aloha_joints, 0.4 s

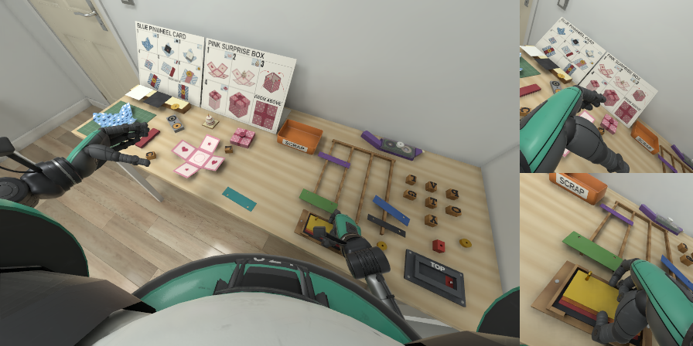R joints -40 14 -10 127 -13 -48 48, 279 -184 12, 8 20 -98, 94 -35 1, 27, tips 16 18 107, 16 76 108, 6 45 63, -10 43 56, -22 42 51. L joints -32 14 43 130 91 -57 21, 349 321 285, 43 -84 -34, -90 -44 -4, 96, tips 15 12 123, 21 -106 124, 4 -106 125, -13 -107 122, -28 -104 102. Torso joints 372. Base. Camera 80 8 617, 55 7 -84, 12 -99 0
[-0.557, 0.237, 0.750, 2.274, 1.583, -0.989, 0.361, 1.00, 0.015, 0.012, 0.123, 0.021, -0.106, 0.124, 0.004, -0.106, 0.125, -0.013, -0.107, 0.122, -0.028, -0.104, 0.102, -0.703, 0.249, -0.166, 2.218, -0.232, -0.834, 0.843, 0.29, 0.016, 0.018, 0.107, 0.016, 0.076, 0.108, 0.006, 0.045, 0.063, -0.010, 0.043, 0.056, -0.022, 0.042, 0.051, 0.372, 0.000, 0.000, 0.000]

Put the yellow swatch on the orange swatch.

[-0.557, 0.236, 0.750, 2.274, 1.583, -0.989, 0.361, 1.00, 0.015, 0.012, 0.123, 0.021, -0.106, 0.124, 0.004, -0.106, 0.125, -0.013, -0.107, 0.122, -0.028, -0.104, 0.102, -0.707, 0.258, -0.161, 2.278, -0.212, -0.888, 0.828, 0.32, 0.015, 0.015, 0.108, 0.016, 0.079, 0.108, 0.006, 0.044, 0.065, -0.010, 0.042, 0.057, -0.022, 0.042, 0.051, 0.372, 0.000, 0.000, 0.000]
